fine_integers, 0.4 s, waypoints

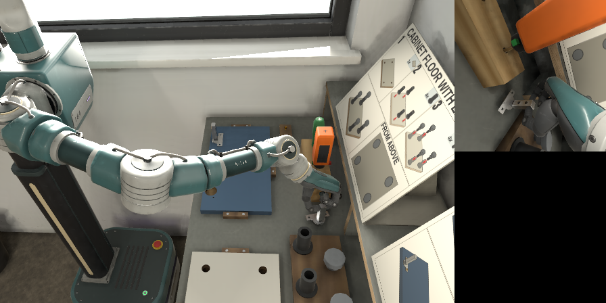R 755 -141 65, 14 -40 -91, 94 33 0, 5, tips 18 32 107, 18 60 108, 6 44 64, -10 42 57, -22 41 52. Base. Camera 608 -721 851, -11 70 -70, 99 10 -6
75471,-14106,6514,16006,22541,-3562,484,1826,3202,10658,1844,5958,10843,646,4413,6353,-963,4152,5657,-2167,4105,5168,0,0,0

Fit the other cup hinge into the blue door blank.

75506,-14152,6964,16002,22547,-3570,0,1850,3787,10347,1945,5045,10397,646,4531,6241,-1061,4366,5533,-2168,4207,5058,4,-1,0
